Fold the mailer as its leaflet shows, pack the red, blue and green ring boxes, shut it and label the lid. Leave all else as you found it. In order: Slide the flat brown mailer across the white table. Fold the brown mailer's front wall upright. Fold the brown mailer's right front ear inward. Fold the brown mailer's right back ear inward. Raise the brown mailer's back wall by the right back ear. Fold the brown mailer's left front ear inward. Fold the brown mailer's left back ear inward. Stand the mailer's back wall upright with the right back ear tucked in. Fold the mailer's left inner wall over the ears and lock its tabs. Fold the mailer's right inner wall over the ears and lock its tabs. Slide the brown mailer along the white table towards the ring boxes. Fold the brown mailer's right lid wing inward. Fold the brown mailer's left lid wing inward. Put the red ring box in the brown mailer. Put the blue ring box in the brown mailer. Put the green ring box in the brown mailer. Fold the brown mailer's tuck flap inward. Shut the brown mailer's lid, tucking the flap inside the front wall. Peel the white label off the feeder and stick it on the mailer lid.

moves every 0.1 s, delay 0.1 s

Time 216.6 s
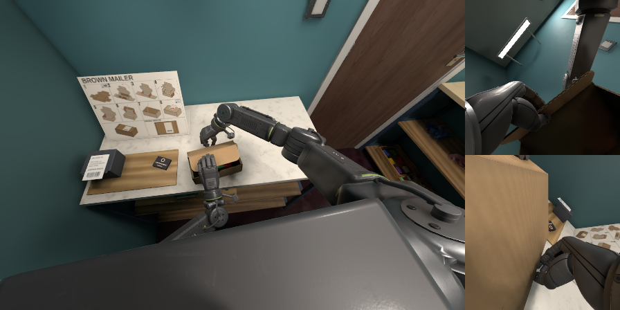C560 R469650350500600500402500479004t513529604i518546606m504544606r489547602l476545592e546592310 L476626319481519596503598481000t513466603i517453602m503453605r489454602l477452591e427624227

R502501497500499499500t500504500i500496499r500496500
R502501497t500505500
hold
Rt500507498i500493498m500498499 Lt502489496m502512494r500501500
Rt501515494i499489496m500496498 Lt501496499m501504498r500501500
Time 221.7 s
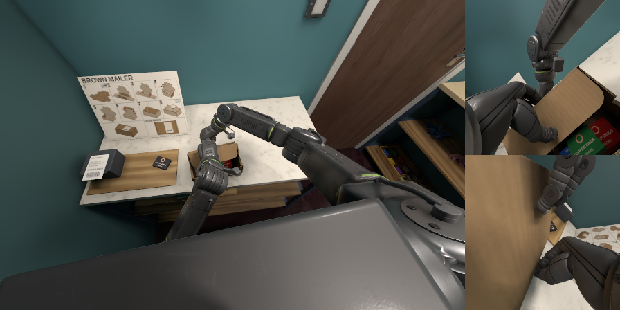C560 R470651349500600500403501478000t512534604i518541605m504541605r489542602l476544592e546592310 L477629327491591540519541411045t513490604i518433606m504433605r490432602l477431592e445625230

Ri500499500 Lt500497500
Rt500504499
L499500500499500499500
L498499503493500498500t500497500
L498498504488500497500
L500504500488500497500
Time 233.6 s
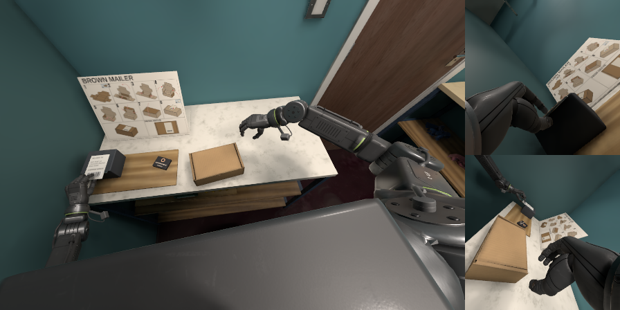C560 R513626346476597505405476520036t512515604i518563605m503564605r489564602l477566592e599584290 L355646308479550584506587450002t513471605i513452606m505463563r492466556l482467550e400609207

Lt500494500i500502499
Lt500497499i501507498
Lt501490496i502514495m500500498r500500498l500500499
Lt502483493i504520492m500500497l500500498
Lt502481492i504521491r500500497
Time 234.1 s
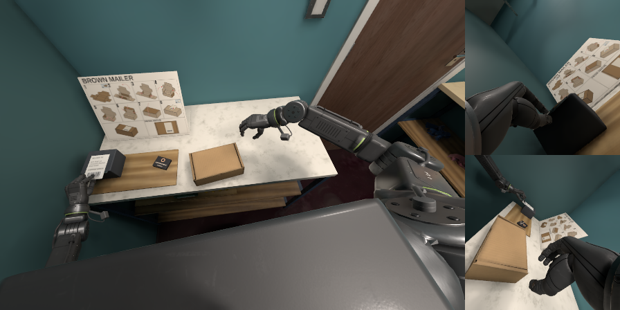C560 R513626346476597505405476520036t512515604i518563605m503564605r489564602l477566592e599584291 L355646308479549584506587451000t513468605i514455606m505463562r492466555l482467550e400609207

Lm500500497l501500498
Lt502484493m500500497r500500498l501500498
Lr500500498
Li504520491m500500497r500500498l500500498
Lr500500498l500500498
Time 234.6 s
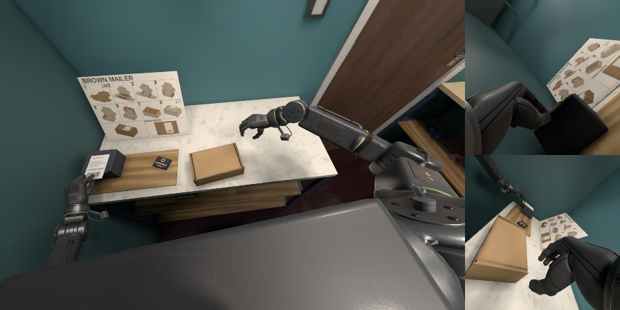C560 R513626346476597505405476520036t512515604i518563605m503564605r489564602l477566592e599584291 L355646308479549585506587451000t513465604i514456606m505463558r492467552l483467547e400609207

L500498499
L500492499m500500498r500500498l500500498
L500486499
L500481499
L500474498m500499498r500499499l500499499
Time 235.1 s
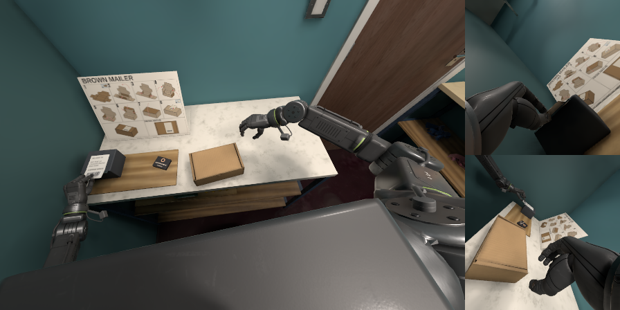C560 R513626346476597505405476520036t512515604i518563605m503564605r489564602l477566592e599584290 L355644308479549584506587451000t513465604i514457606m505463555r492467549l482467544e400608206

L501466497
L501460498
L501457499
L501456500r499499499l500499500
L501455500
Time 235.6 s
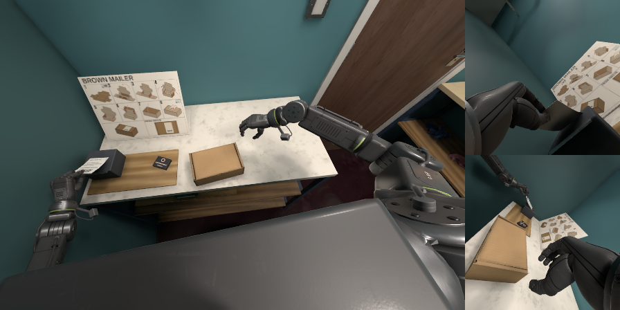C560 R513626346476597505405476520036t512515604i518563605m503564605r489564602l477566592e599584291 L355632308479550584506586450000t513464603i514457605m505462553r492466548l482466543e398604200

L501463499
L501475499
hold
Lt502486494i504519491r500499499
hold
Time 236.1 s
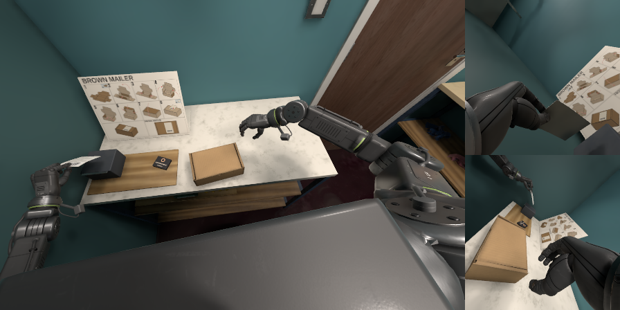C560 R513626346476597505405476520036t512515604i518563605m503564605r489564602l477566592e599584291 L355619308479550584506587450000t513464603i514457605m505462553r491465547l482465543e396600195

hold
hold
Le495495500
Le488487499
Le481480499
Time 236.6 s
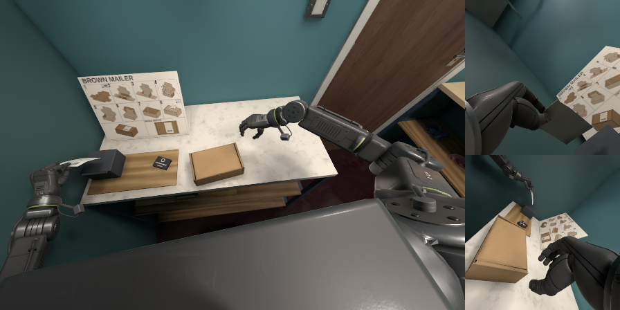C560 R513626346476597505405476520036t512515604i518563605m503564605r489564602l477566592e599584290 L355619308479550584506587451000t513465604i514458605m505462553r491464547l482465543e395599195

L500499499e476474500
Le474470501
Le472466504
Le470461508
Le468457514
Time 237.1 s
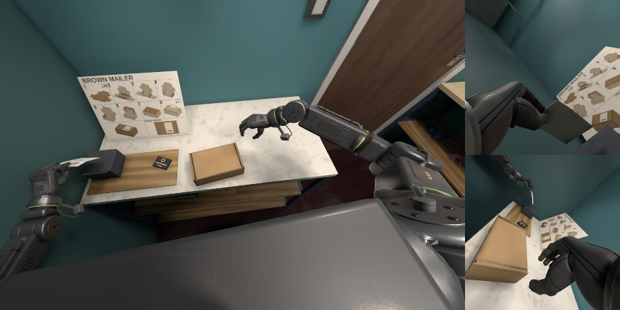C560 R513625346476597505405476520036t512515604i518563605m503564605r489564602l477566592e599584291 L355619308479549584506587451000t513465604i514458605m505462553r491464547l482465543e387589195

L508500501e472462516
L528500507499501499500e487483510
L549500514e503507502
L564499518499502498500
L571499520499503498500
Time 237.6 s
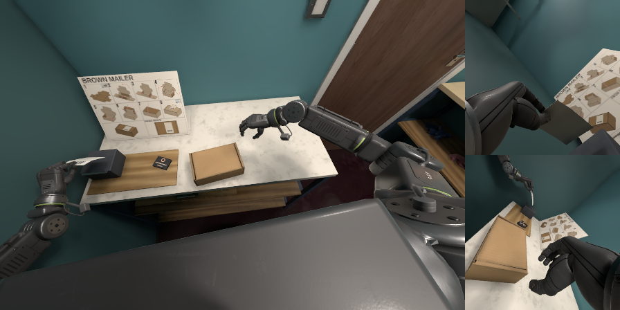C560 R513626346477597505405476520036t512515604i518563605m503564605r489564602l477566592e600584290 L362619310480550584506586450000t513465604i514458605m505462553r491464547l482465543e379579199

L573499521499504498500
L573499521499504498500e532547503
L573498522499504498500e534547508
L574498521500504498500
L575498520
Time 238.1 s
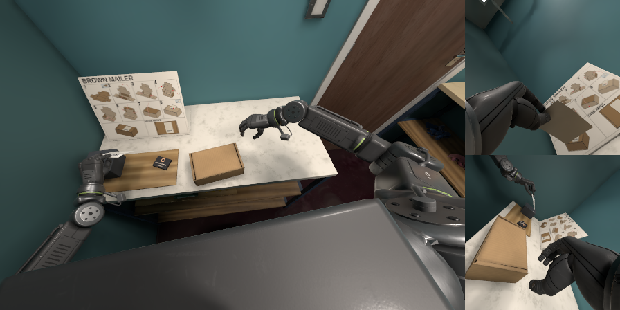C560 R513626346477597505405476520036t512515604i518563605m503564605r489564602l477566592e599584291 L386620317483552584507585448000t513465604i514458605m505462553r491464547l482465543e390596198

L576498518
L576499514501500499500
L577500510502498500500
L577500507503496501500
L578500505504494502500
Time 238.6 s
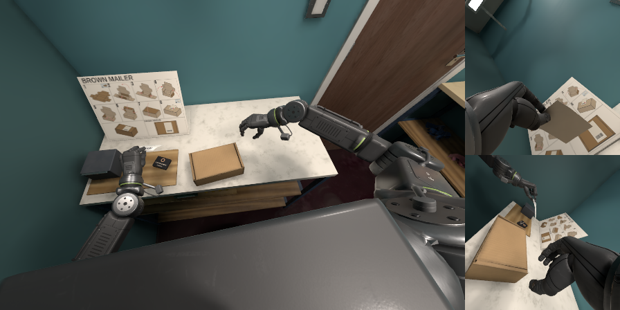C560 R513625346477597505405476520036t512515604i518563605m503564605r489564602l477566592e599584290 L418620325485552584508586449000t513465604i514458605m505462553r491464547l482465543e404611204

L578500504504494502500
L578501503504494502500
L577500503504494502500e557519520
L577501503504494502500e545514528
L576501503504494502500e543511532
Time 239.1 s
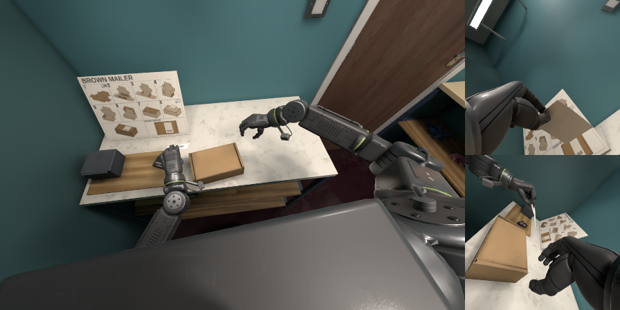C560 R513625346476597505405476520036t512515604i518563605m503564605r489564602l477566592e599584290 L448620327476547585509588454000t513465604i514458605m505462553r491464547l482465543e427622210

L576501503504494502500e547508532
L576501503504494502500e554504529
L568500502504494502500e552501525
L547499501
hold
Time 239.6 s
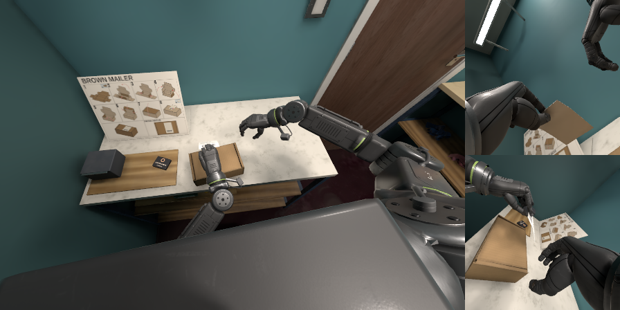C560 R513626346476597505405476520036t512515604i518563605m503564605r489564602l477566592e599584290 L477621329467542585511591459000t513465604i514458605m505462553r491464547l482465543e447625222

hold
hold
hold
hold
hold
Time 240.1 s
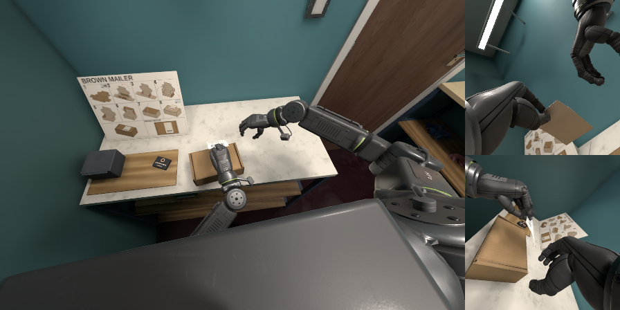C560 R512625346476597505405476520036t512515604i518563605m503564605r489564602l477566592e599584290 L483621329465540585511591461000t513465604i514458605m505462553r491464547l482465543e451625224

hold
L498500498
R499499499
hold
L499499499
